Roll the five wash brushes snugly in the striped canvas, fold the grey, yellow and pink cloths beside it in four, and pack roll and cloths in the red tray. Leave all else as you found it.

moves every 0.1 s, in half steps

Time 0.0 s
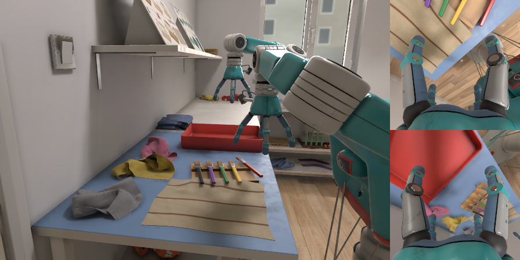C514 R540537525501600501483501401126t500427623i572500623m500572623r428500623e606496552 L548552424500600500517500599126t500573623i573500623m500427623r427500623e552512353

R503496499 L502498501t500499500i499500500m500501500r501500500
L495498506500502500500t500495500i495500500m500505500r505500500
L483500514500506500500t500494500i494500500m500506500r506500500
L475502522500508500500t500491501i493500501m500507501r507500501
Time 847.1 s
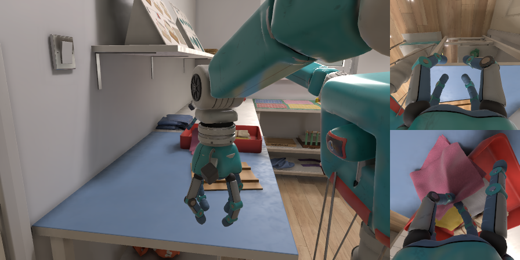C514 R516572534500600499517501599000t500491621i584500618m500505619r424500622e587499536 L511562355500600500418500442043t500529623i528500623m500472623r472500623e541485294

R504504521
R504504521
R504504519
R506504520
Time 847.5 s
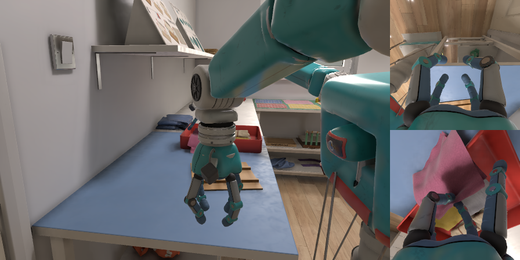C514 R517574538500600499517501599000t500491621i584500618m500505619r424500622e587500537 L511562355500600500418500442043t500529623i528500623m500472623r472500623e541485294

R505506522
R504506521
R504504521
R506504520
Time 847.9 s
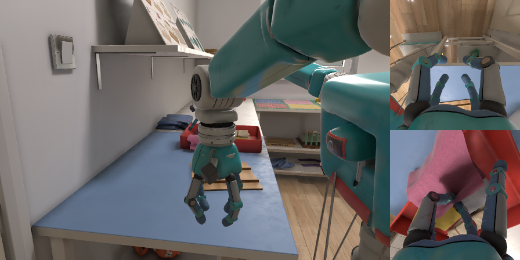C514 R517575543500600499517501599000t500491621i584500618m500505619r424500622e587501537 L511562355500600500418500442043t500529623i528500623m500472623r472500623e541485294

R506504520
R506504520
R504504519
R505504522
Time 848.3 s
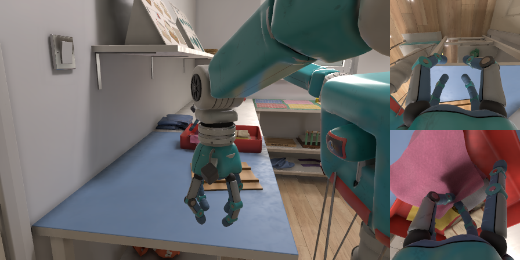C514 R518577547500600500517501599000t500491621i584500618m500505619r424500622e588502538 L511562355500600500418500442043t500529623i528500623m500472623r472500623e541485294

R504504519
R504504519
R504504519
R505504522
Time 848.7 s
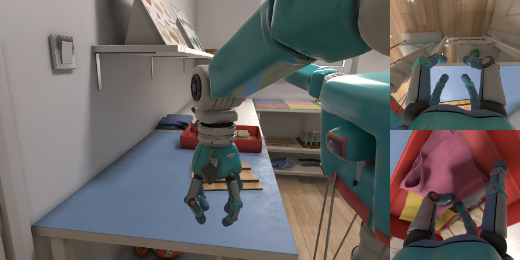C514 R519579552500600499517501599000t500491621i584500618m500505619r424500622e588504538 L511562355500600500418500442043t500529623i528500623m500472623r472500623e541485294

R505502522
R506502520e496498498
R506504520
R504504519
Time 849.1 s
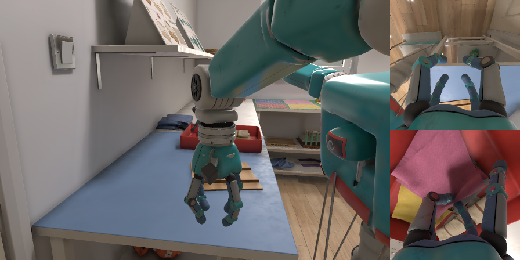C514 R520580556500600500517501599000t500491621i584500618m500505619r424500622e587504538 L511562355500600500418500442043t500529623i528500623m500472623r472500623e541485294

R504504521
R504502519
R504500511
R503498503
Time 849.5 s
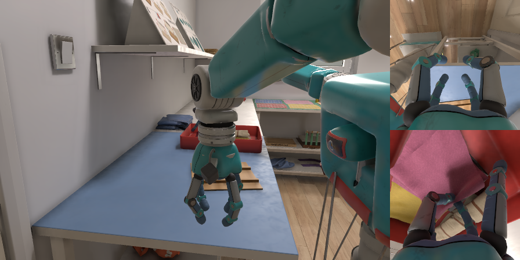C514 R520581560500600500517501599000t500491621i584500618m500505619r424500622e587505538 L511562355500600500418500442043t500529623i528500623m500472623r472500623e541485294

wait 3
R502500505502502501500
R503502508
R504504511
R502504510
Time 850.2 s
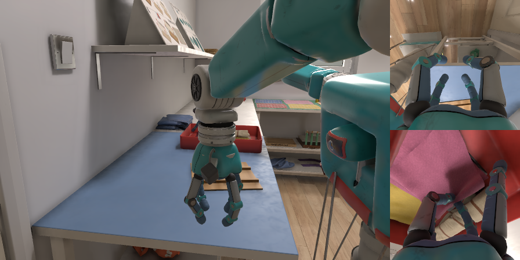C514 R521582561500600500518500598000t500491621i584500618m500505619r424500622e587506538 L511562355500600500418500442043t500529623i528500623m500472623r472500623e541485294

R502506510
R504506511
R505504509
R503504508
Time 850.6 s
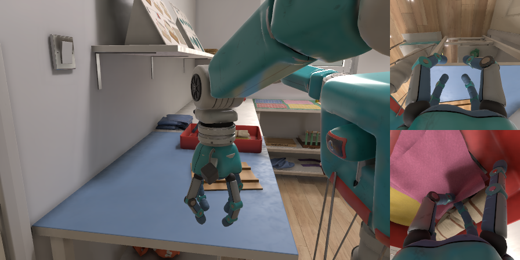C514 R521583563500600500517500598000t500491621i584500618m500505619r424500622e586507538 L511562355500600500418500442043t500529623i528500623m500472623r472500623e541485294

R502502505
hold
hold
hold
R502498501501500498500m500479484
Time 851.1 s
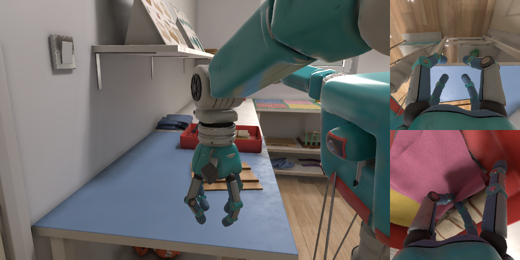C514 R521584564500600500517500598000t500491621i584500618m500505619r424500622e586508538 L511562355500600500418500442043t500529623i528500623m500472623r472500623e541485294

Rt500511493i504500497m500486490r495500497
R501498498t500500499i506500496m500500499r488500493
Rt500493502i511500492m500511504r482500488
R501498498t500491503i510500492m500513505r484500489
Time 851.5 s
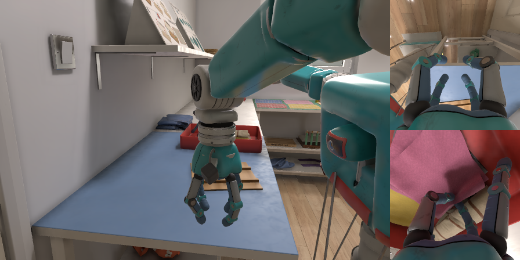C514 R521584564500600501517499598007t500488621i589500614m500509620r412500615e585508538 L511562355500600500418500442043t500529623i528500623m500472623r472500623e541485294

Rt500491503m500513505r489500492
Rt500496501i506500495m500507502
Rt500497500i506500495m500505500
R503498499i503500497
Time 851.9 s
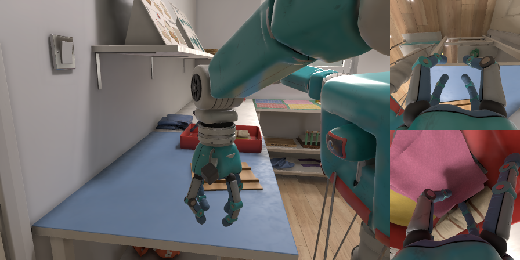C514 R521584564500600501517499598024t500481623i595500610m500519623r404500609e585508538 L511562355500600500418500442043t500529623i528500623m500472623r472500623e541485294

Ri502500498m500502500
hold
Rt500499500m500501500
R501498498
hold
R501498498
hold
R501494498
R501490498
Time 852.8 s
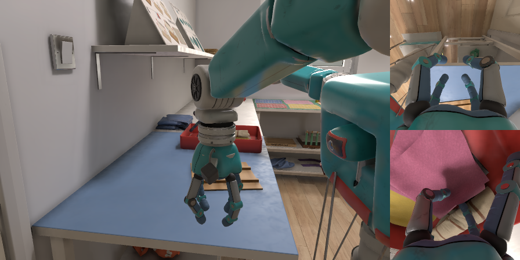C514 R521584563500600501517499598028t500480623i596500609m500521623r404500609e586508538 L511562355500600500418500442043t500529623i528500623m500472623r472500623e541485294

R502486501
R502482501
R502480501
R503478499
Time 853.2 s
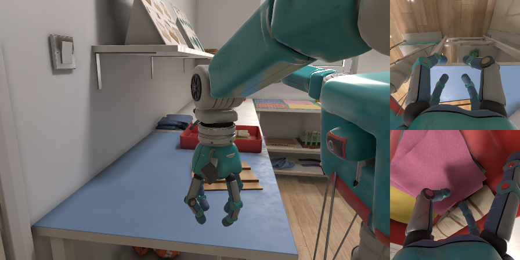C514 R521582563500600501517499598028t500480623i596500609m500521623r404500609e586507538 L511562355500600500418500442043t500529623i528500623m500472623r472500623e541485294

R503476499
R502474501
R500474500498500499500
R500472500
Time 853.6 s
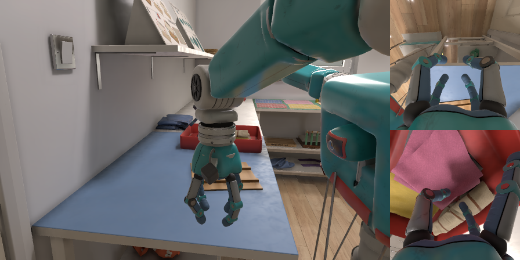C514 R521577563501600500518500598028t500480623i596500609m500521623r404500609e587505538 L511562355500600500418500442043t500529623i528500623m500472623r472500623e541485294

R501480498
hold
hold
hold
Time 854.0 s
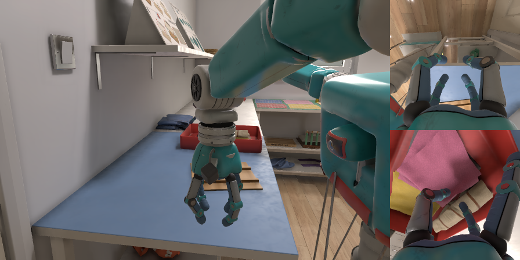C514 R521575563501600500517500598028t500480623i596500609m500521623r404500609e587504538 L511562355500600500418500442043t500529623i528500623m500472623r472500623e541485294

R503500488501498503500t500502499m500497499
R506502476t500505498i497500503m500493497r502500502
R506500472t500501500i501500500m500499500r500500499
R505500474t500502499i499500501m500496498r501500501
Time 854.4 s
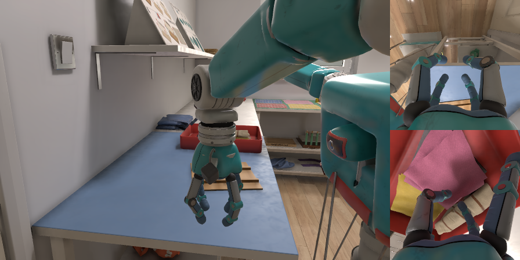C514 R522575559500600500517500599021t500482622i595500609m500517622r405500610e590503539 L511562355500600500418500442043t500529623i528500623m500472623r472500623e541485294

R505500474t500500501i501500499m500500501r499500499
R507500475t500503501m500498501
R508502473
R506502472t500504501m500497501e507490499
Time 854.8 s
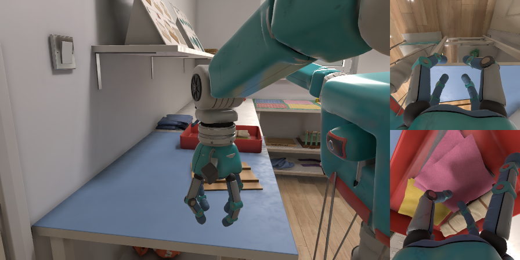C514 R523576553499600500517500599018t500485623i595500610m500516623r406500610e592503540 L511562355500600500418500442043t500529623i528500623m500472623r472500623e541485294

R507504475t500505500m500496500
R507504475t500505500m500496500
R508508477t500506500m500495500
R508510477t500505500m500495500
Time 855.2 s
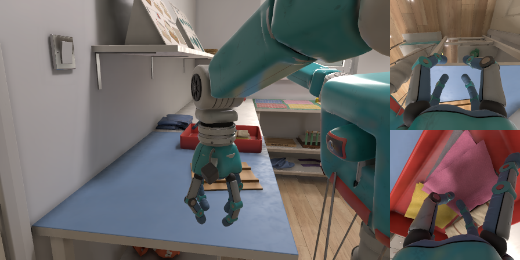C514 R524578548499600500517500599007t500491623i595500610m500511623r406500610e593501540 L511562355500600500418500442043t500529623i528500623m500472623r472500623e541485294

R507514479t500505500m500495500
R504514482t500505500m500495500
R503508488t500504500m500495500
Rm500495500
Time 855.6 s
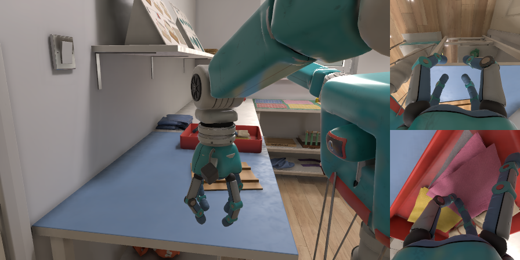C514 R525581545500600500517500599000t500495624i595500610m500507624r406500610e593502540 L511562355500600500418500442043t500529623i528500623m500472623r472500623e541485294

Rt500505498i501500499m500494497r499500499
Rt500508496i498500501m500490494r502500501
Rt500505497i497500502m500494496r502500502
Rm500493497r502500502
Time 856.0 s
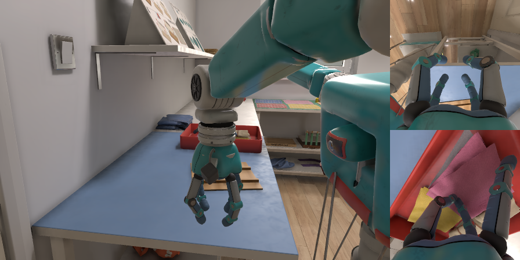C514 R525581545500600500517500599000t500497624i590500614m500506623r409500613e593502540 L511562355500600500418500442043t500529623i528500623m500472623r472500623e541485294

hold
R508500501499500493500i502500499
R515500500496500485500m500494497
R517504501497500483500m500494496r501500500
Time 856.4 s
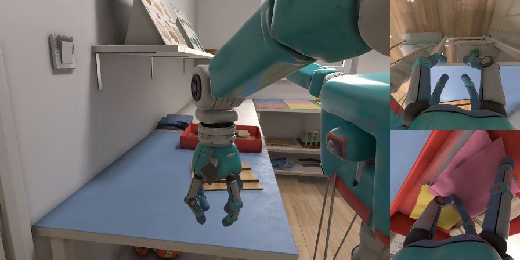C514 R527581545506600498517500599000t500496624i590500614m500506624r409500613e592502539 L511562355500600500418500442043t500529623i528500623m500472623r472500623e541485294

R517506501497500483500
R514506502498500486500t500504497
R508506501498500490500i499500500m500495497r503500502
R504506500t500503498
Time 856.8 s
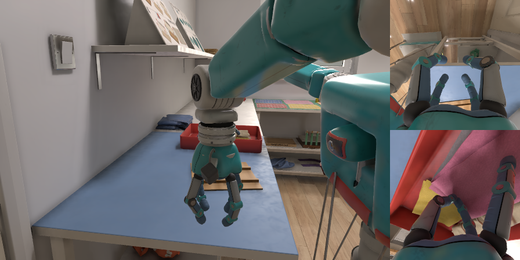C514 R529583545515599497517500599000t500496623i590500614m500506623r411500614e589503539 L511562355500600500418500442043t500529623i528500623m500472623r472500623e541485294

R503504499i498500501
R502504501i497500502
R502504501r501500501
Rt500503498
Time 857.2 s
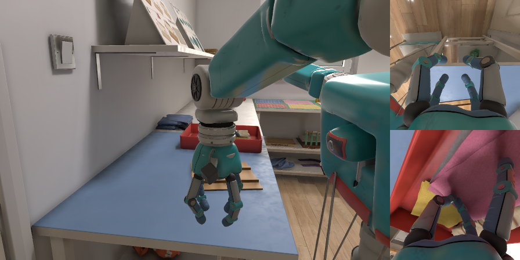C514 R529585545516599497517500599000t500496623i587500615m500506623r413500616e588504539 L511562355500600500418500442043t500529623i528500623m500472623r472500623e541485294

hold
Rm500496497
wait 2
R503496497
R503496497502496501500m500496498
R503498497502494501500
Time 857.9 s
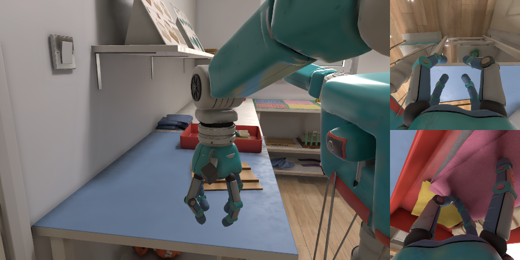C514 R529585545515599498516500599000t500496623i587500616m500506623r413500616e589504539 L511562355500600500418500442043t500529623i528500623m500472623r472500623e541485294

R506498496
R506498496499496502500
R505496498499494502500t500505498m500493497
R505496498501494503500t500506497i497500502m500491496r502500501
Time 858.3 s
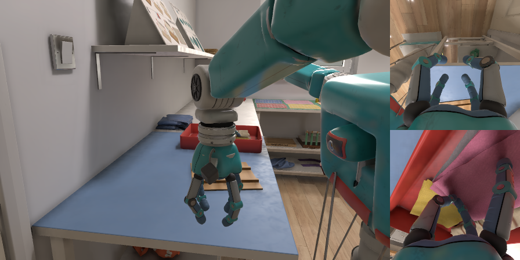C514 R530585544515599498512500599000t500496623i587500616m500506623r413500616e590504539 L511562355500600500418500442043t500529623i528500623m500472623r472500623e541485294

R505498498501494503500t500506497i495500503r503500502
R505498498t500506497i494500503m500491495r504500502
R507498499500496500500t500507497i495500503r504500502
R506496496500494500500m500491495
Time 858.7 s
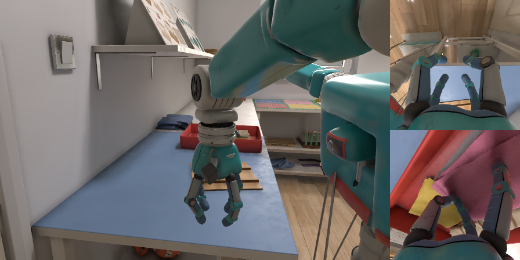C514 R531585544513599499508500600000t500496623i581500619m500506623r417500618e591503540 L511562355500600500418500442043t500529623i528500623m500472623r472500623e541485294

R506496496499494502500i498500501r503500502
R505496498499494502500t500507496m500490495
R505498498500494500500r502500501
R505498498502494501500
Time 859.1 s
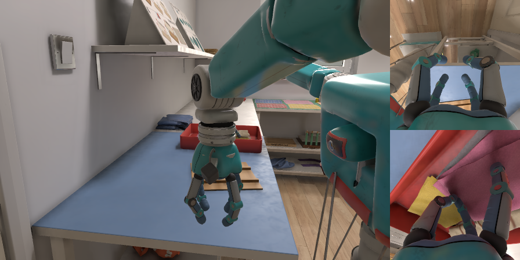C514 R532585544513599499504500600000t500497623i579500620m500506623r420500620e592503540 L511562355500600500418500442043t500529623i528500623m500472623r472500623e541485294

R505498498
R504496500499498502500
hold
hold
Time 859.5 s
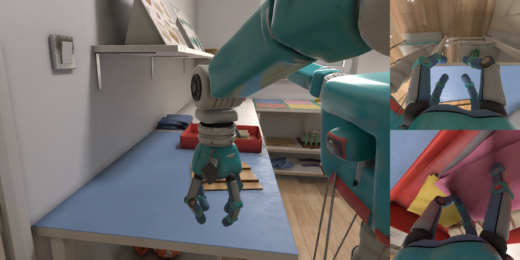C514 R533584543512599500502500600000t500497623i579500620m500506624r421500620e594503540 L511562355500600500418500442043t500529623i528500623m500472623r472500623e541485294

hold
R502498501500500496500
R502500501501500494500
R499500502501500492500
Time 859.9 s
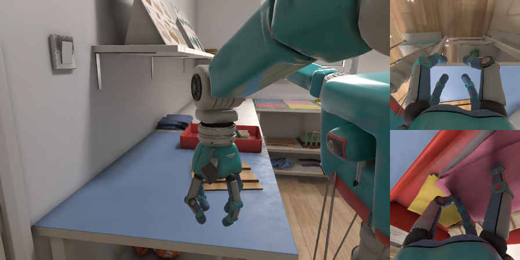C514 R532585544514599500502500600000t500497623i579500620m500506624r421500620e592503540 L511562355500600500418500442043t500529623i528500623m500472623r472500623e541485294

R499498502500500491500
R499496502
hold
hold
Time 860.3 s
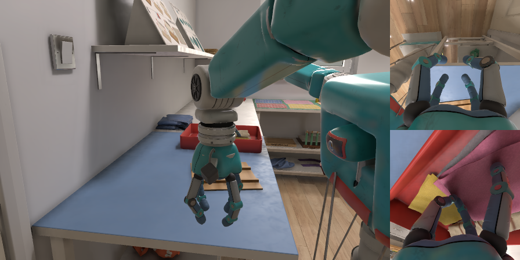C514 R532585544519598500502500600000t500497623i579500620m500506624r421500620e590504539 L511562355500600500418500442043t500529623i528500623m500472623r472500623e541485294

R503496497
R504498495
R505498494
R505498494
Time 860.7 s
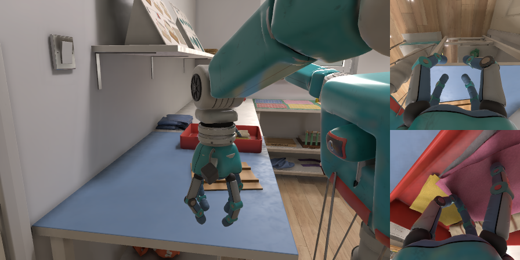C514 R533585543518598500502500600000t500497623i579500620m500506624r421500620e590504539 L511562355500600500418500442043t500529623i528500623m500472623r472500623e541485294

R505498494
R505498494
hold
hold
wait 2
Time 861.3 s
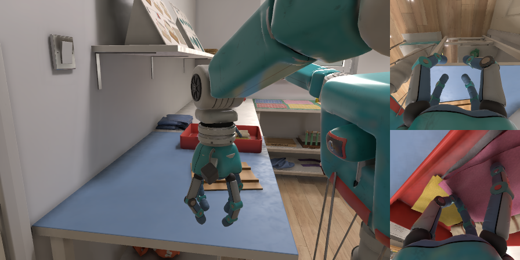C514 R533585542518598500502500600000t500497623i579500620m500506624r421500620e591503539 L511562355500600500418500442043t500529623i528500623m500472623r472500623e541485294

R501496498501498498500
R501496498502498496500e489496495
R498498499500500496500e485496494
R498498499500500496500
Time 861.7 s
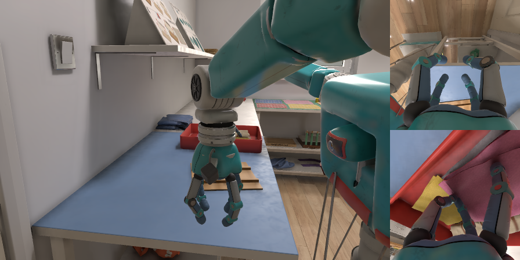C514 R533585542521598500501500600000t500497623i579500620m500506624r421500620e589503539 L511562355500600500418500442043t500529623i528500623m500472623r472500623e541485294

hold
hold
hold
R503496499499502497500
R503496497
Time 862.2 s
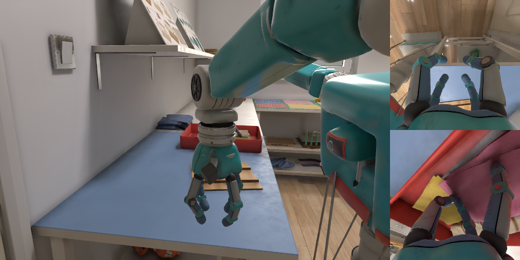C514 R533585542522597500501500600000t500497623i579500620m500506624r421500620e588503538 L511562355500600500418500442043t500529623i528500623m500472623r472500623e541485294

R504498495
R504498495
R504498495
R504498495
